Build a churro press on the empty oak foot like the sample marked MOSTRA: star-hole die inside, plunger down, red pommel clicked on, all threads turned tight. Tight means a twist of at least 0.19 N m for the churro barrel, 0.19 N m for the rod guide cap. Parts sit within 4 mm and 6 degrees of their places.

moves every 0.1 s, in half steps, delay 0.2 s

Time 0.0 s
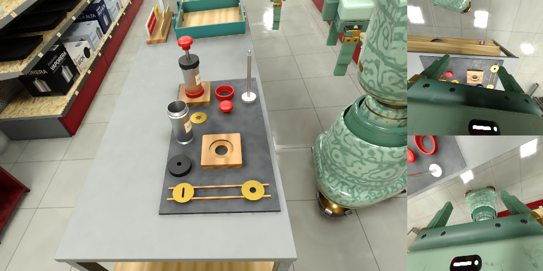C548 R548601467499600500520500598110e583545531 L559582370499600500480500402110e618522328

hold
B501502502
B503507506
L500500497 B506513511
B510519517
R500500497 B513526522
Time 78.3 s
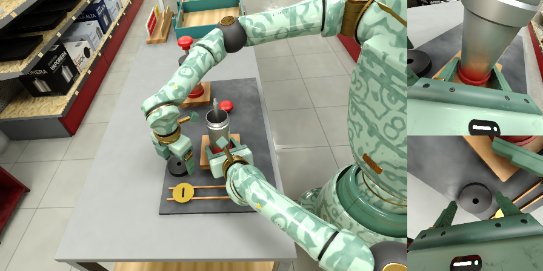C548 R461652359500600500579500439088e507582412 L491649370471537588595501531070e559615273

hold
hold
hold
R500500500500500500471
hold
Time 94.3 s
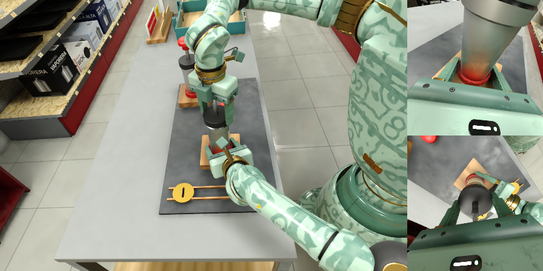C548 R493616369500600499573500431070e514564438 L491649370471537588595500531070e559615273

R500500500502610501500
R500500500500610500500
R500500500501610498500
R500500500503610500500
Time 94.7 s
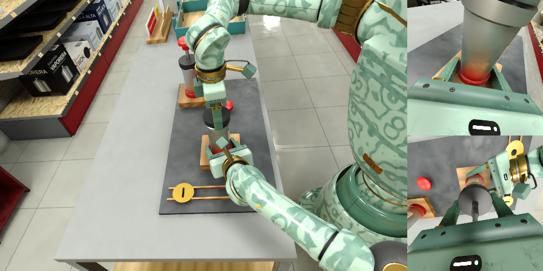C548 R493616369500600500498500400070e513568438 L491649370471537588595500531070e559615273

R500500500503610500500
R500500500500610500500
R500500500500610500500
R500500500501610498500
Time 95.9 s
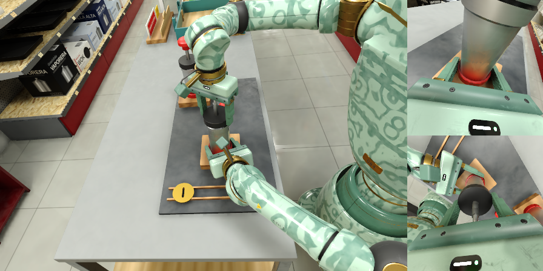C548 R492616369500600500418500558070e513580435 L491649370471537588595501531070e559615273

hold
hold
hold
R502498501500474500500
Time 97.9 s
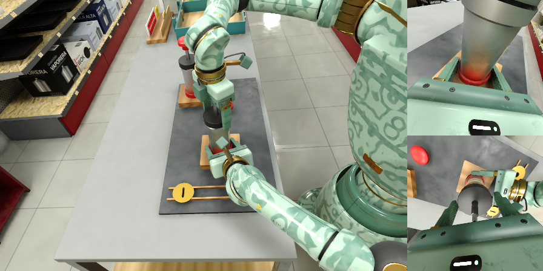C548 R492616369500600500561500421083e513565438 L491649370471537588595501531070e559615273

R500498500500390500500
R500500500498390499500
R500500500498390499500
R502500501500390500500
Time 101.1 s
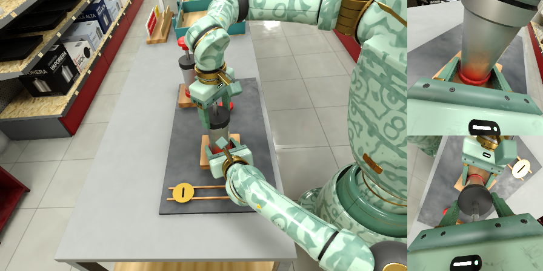C548 R492617369500600500425500434071e513572437 L491649370471537588595500531070e559615273

R502500501500610500500
R502500501500610500500
R500498500501612498500
R500498500501586498500
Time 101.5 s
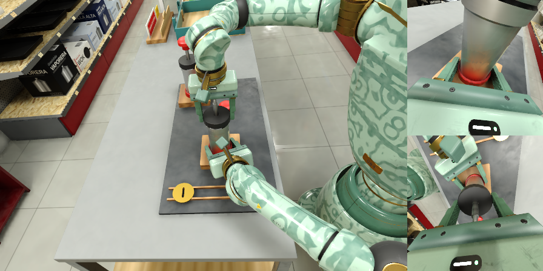C548 R492617369499600500401499511071e513577437 L491649370471537588595501531070e559615273

R500498500500540500500
R502498501500510500500
hold
hold
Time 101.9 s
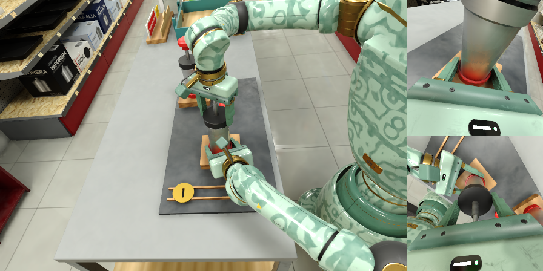C548 R492617369500600500418500557071e513580435 L491649370471537588595500531070e559615273

R500498500498500499512
hold
hold
hold
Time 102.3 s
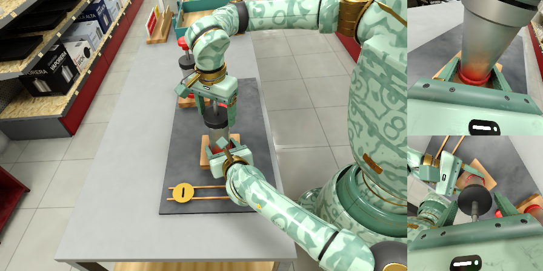C548 R492617369500600499418500558083e513581436 L491649370471537588595501531070e559616273

R500500500500474500500
R500500500500430500500
R502500501500400500500
R502498501500392500500
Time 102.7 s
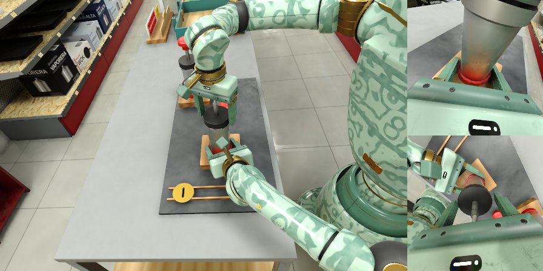C548 R492617369500600500411500545083e513580436 L491649370471537588595501531070e559616273

R500500500500390500500
R500500500500390500500
R500500500500390500500
R500498500500390500500
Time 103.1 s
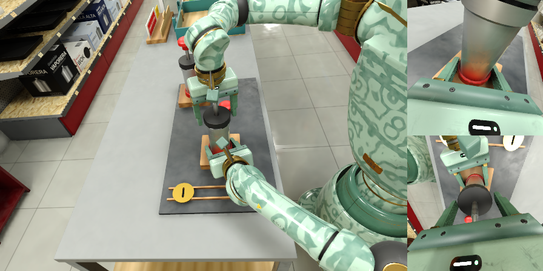C548 R492617369500600500406500466083e513575437 L491649370471537588595501531070e559616273

R500498500498390499500
R500498500498390499500
R500500500497390500500
R502500501499390502500
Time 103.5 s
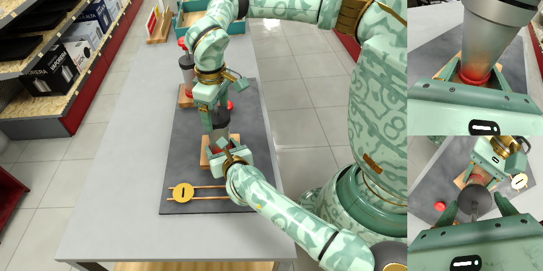C548 R492617369501600500462500407083e513570437 L491649370471537588595501531070e559616273

R502498501500390500500
R500498500500390500500
R500500500498390499500
R500500500498388499500
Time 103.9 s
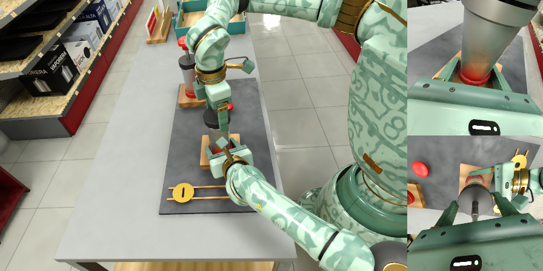C548 R493617369500600500543500410083e513566438 L491649370471537588595501531070e559616273

R500500500500390500500
R500498500500390500500
R500498500498390499500
R500500500498390499500
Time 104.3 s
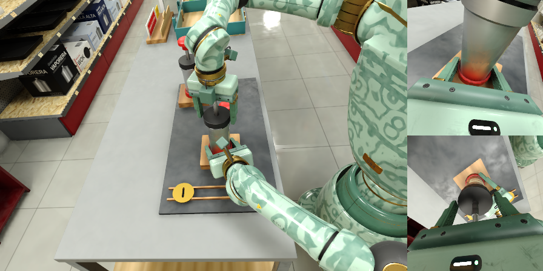C548 R493617369500600500596500471083e514563438 L491649370471537588595501531070e559616273

R500500500500390500500
R500498500500390500500
R500498500498414499500
R502500501498458499500
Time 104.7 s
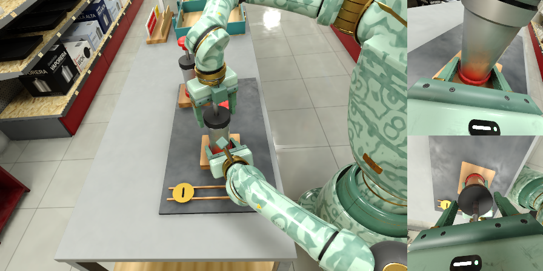C548 R492617369500600500586500551083e514559437 L491649370471537588595501531070e559616273

R502500501500490500500
hold
R500498500500502500476
hold
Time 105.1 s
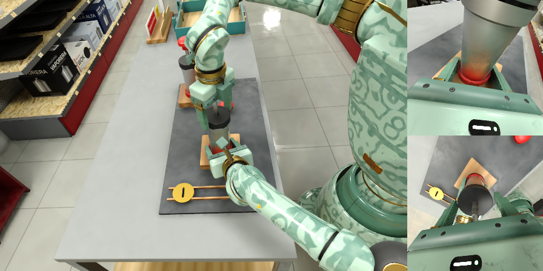C548 R493617369500600500567500574083e514558437 L491649370471537588595501531070e559616273

hold
R500500500
R500500500500524500500
R500500500502568501500
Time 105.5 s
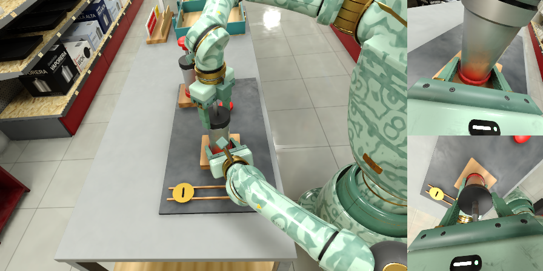C548 R493617369500600500568500573070e514558437 L491649370471537588595501531070e559616273

R500500500502600501500
R500500500500610500500
R500500500500610500500
R500500500502610501500
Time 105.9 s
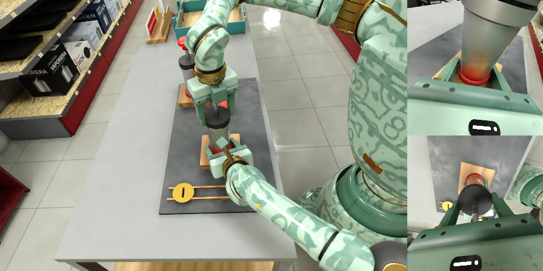C548 R493617369500600500596500528070e514560437 L491649370471537588595501531070e559616273

R500500500502610501500
R500500500502612501500
R500500500502612501500
R500500500502610501500
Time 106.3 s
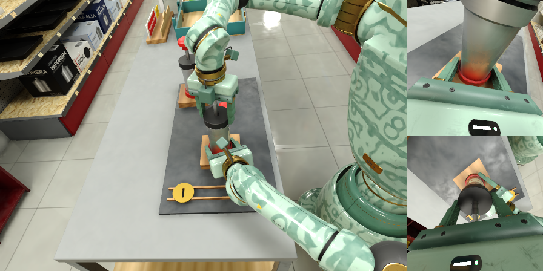C548 R493617369500600500585500448070e514563438 L491649370471537588595501531070e559616273

R500500500502610501500
R500500500502610501500
R500500500502610501500
R500500500502610501500
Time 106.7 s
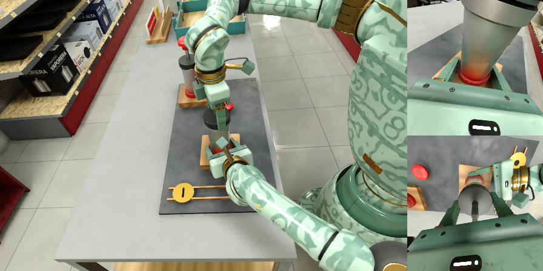C548 R493617369500600500518499402070e513567438 L491649370471537588595501531070e559616273

R500500500503610500500
R500500500503610500500
R500500500503610500500
R500500500501612498500
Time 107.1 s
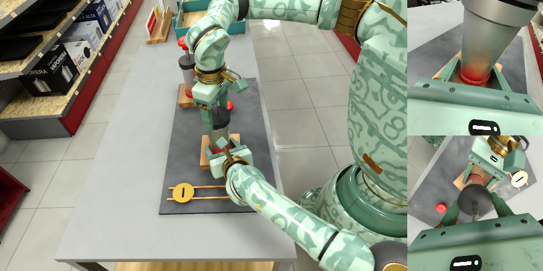C548 R492617369500600499440499420070e513571438 L491649370471537588595500531070e559616273

R500500500501612498500
R502500501501610498500
R502500501501610498500
R500500500501610498500
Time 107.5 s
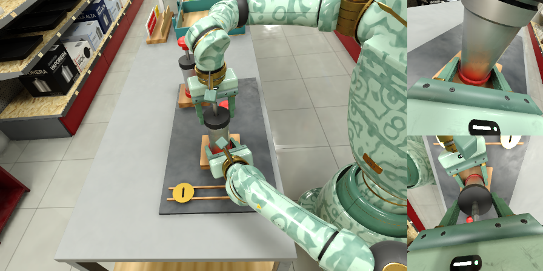C548 R492617369500600500400500491070e513576437 L491649370471537588595500531070e559615273

R500500500501586498500
R500500500498544499500
R500500500
hold
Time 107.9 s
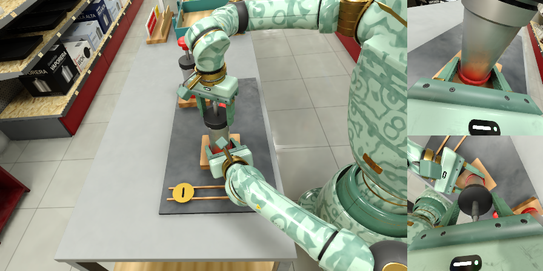C548 R493617369500600500416500554070e513580435 L492649370474537589596500528070e559616274

hold
R499500502500508500516
hold
hold
hold
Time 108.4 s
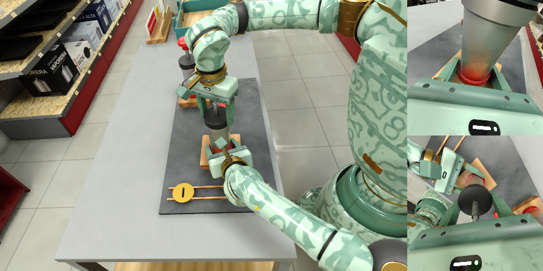C548 R493617369500600501416500555075e513580435 L492649370474537589596500527070e559616274

R500486500
R500460500
R500436500
R501420498
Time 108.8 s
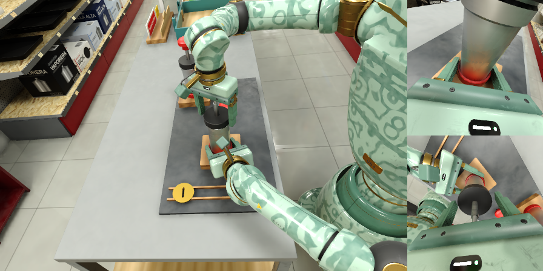C548 R493616369500600500418500557086e513580435 L492649370471537588595501530070e559616273

R505428507500494500500
R512450520500482500500
R521480532500472500500
R526510538500468500500
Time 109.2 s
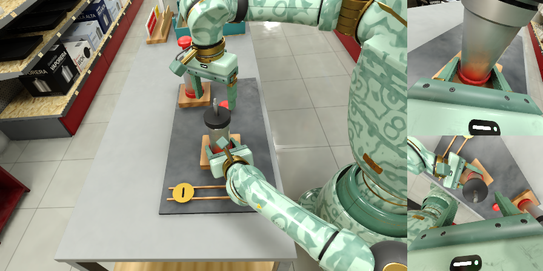C548 R493601369500600500417500556086e512570435 L492649370472537588595501530070e559616274

R531534545500466500500
R535550553500464500500
R532560560500464500482
R524568567501466498500
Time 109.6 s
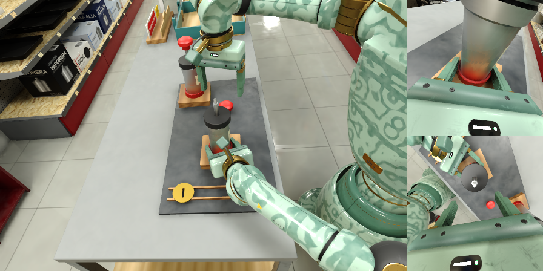C548 R498602377499600500407500536086e516570443 L492649370471537588595501530070e559616273

R517568569500466497500
R508564567498466499500
R500560561500468500500
R497554556500466500500
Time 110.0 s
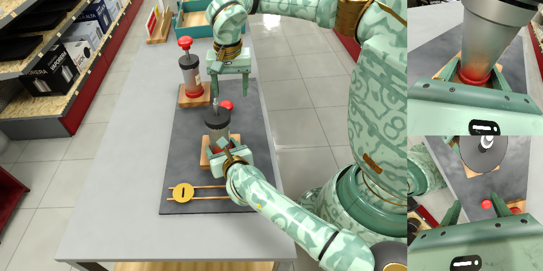C548 R504616391500600500400500509068e527576458 L492649370471537588595501530070e559616273

R492552555500464500500
R488554557502464501500
R486552557502468501500
R487548553500472500500
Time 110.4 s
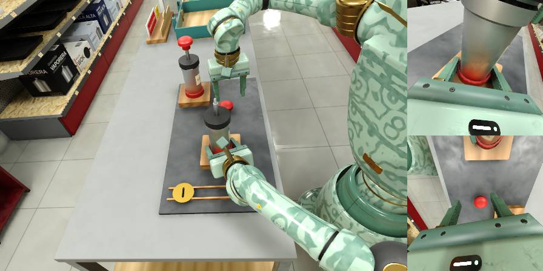C548 R503629404500600499401500483068e538577467 L492649370471537588595501531070e559616273

R488538541500476500500
R491526528500484500500
R495514516500492500500
R498504506
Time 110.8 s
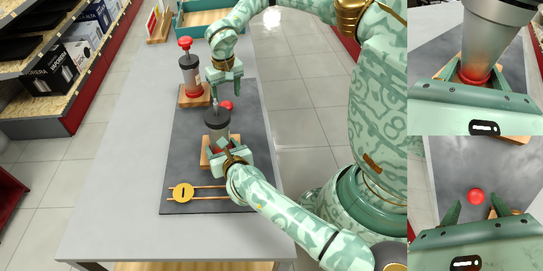C548 R500639415500600500408500461068e544577472 L492649370471537588595501531070e559616273

hold
hold
R500500500
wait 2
R501516498
R501534498
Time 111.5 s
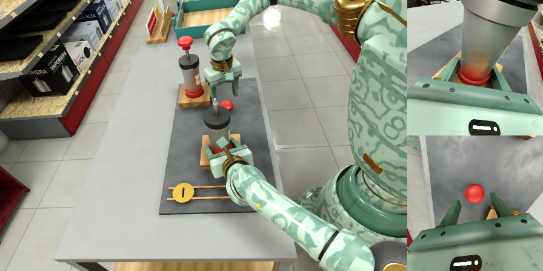C548 R499641417500600500409500458068e545577472 L492649370471537588595501531070e559616273

R500544500
R500542500
R501534498
R503522500
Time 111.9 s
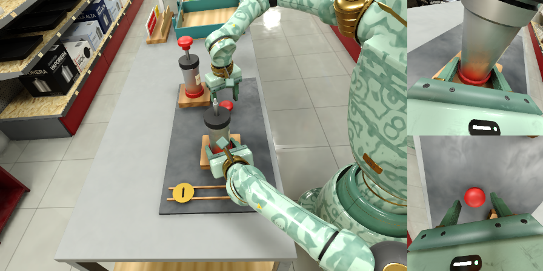C548 R499647417501600500409501458068e545578472 L491649370471537588595501531070e559616273

R500510500
hold
R500500500
R500500500500500500469
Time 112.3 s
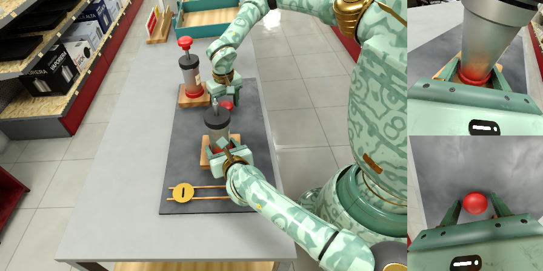C548 R500653417500600500409500458068e544580471 L491649370471537588595501531070e559616273

hold
hold
hold
R501494498500498500500
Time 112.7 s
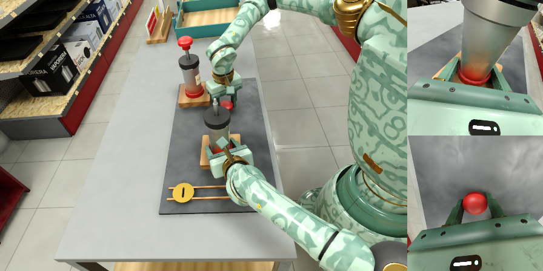C548 R499653417500600500409500458048e544580471 L491649370471537588595501531070e559616273

R501472498500492500500
R502446497500486500500
R508426483500478500500
R512416471500468500500
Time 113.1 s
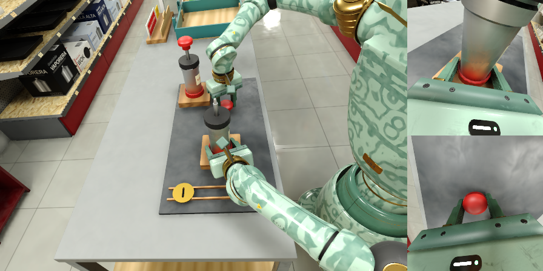C548 R500650417500600500410500456048e544579471 L491649370471537588595501531070e559616273

R518420461500464500500
R524428453500462500500e477486487
R526432444500462500500
R524434437501462498500
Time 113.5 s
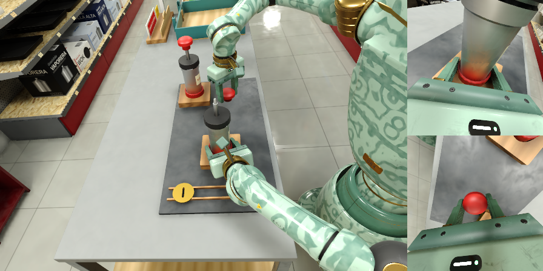C548 R502634412500600500422500438048e543576471 L491649370471537588595501531070e559616273

R519434434500464497500
R512434433498464499500
R503434434500462500500
R493434434500462500500
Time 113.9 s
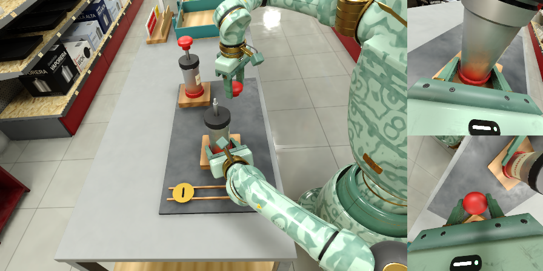C548 R507619399500600500442500419048e534574465 L491649370471537588595501531070e559616273

R481434434498464499500
R472436435498464499500
R470444441500464500500
R472454448500464500500
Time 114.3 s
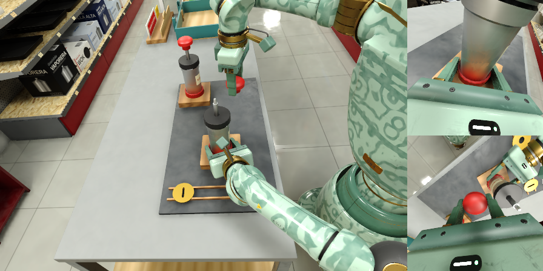C548 R506605384500600500467500406048e522569452 L491649370471537588595501531070e559616273

R475468455499468502500
R480482461499472502500
R486500476499480502500
R493512489499486502500
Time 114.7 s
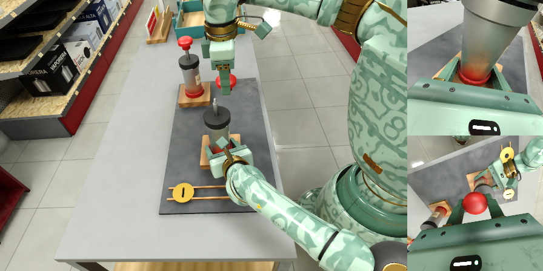C548 R500594372500600500493500400048e515561440 L491649370471537588595501531070e559616273

hold
R501502498
hold
R500500500
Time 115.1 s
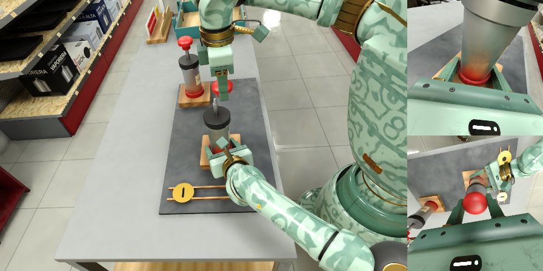C548 R498596369500600500504500400048e514561437 L491649370471537588595501531070e559616273

hold
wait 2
R490500500
R480502500
R474504500
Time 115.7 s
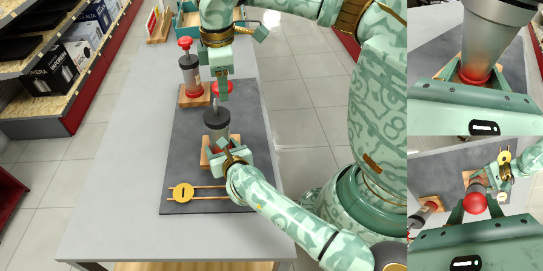C548 R498596369500600500504500400048e514561437 L491649370471537588595501531070e559616273

R477504500
R487504500
R496508499
R500512500
